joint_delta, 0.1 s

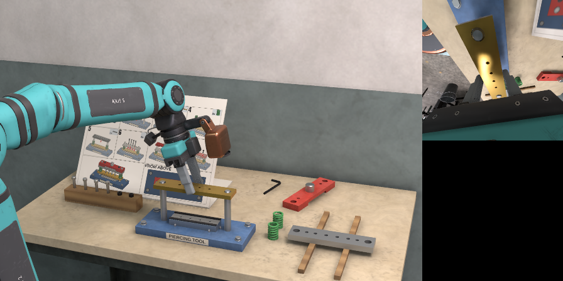R joints 10 -17 118 -19 75 81, 478 -145 131, 2 -33 -95, 100 6 0, 44. Camera -814 -769 776, 86 38 -35, 40 -92 -1

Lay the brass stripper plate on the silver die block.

R499501507498492504490
